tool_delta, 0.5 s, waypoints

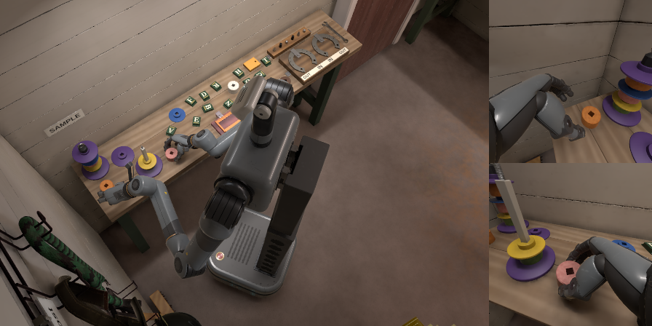R -256 1656 846, -43 84 -33, -62 0 79, 48, tips 17 13 123, 26 77 124, 6 78 124, -13 41 60. L -472 1576 635, -33 82 47, 82 0 57, 68, tips 17 -4 124, 27 -89 125, 6 -89 125, -13 -40 67. Base. Camera 1685, 4 90 44, 100 -4 0

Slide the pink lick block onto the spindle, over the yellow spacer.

R549502439496500507484t502522497i499489498m500489497r500500497 L500501500500500500501t500501500i500500500m500500500r500500500 B500500500
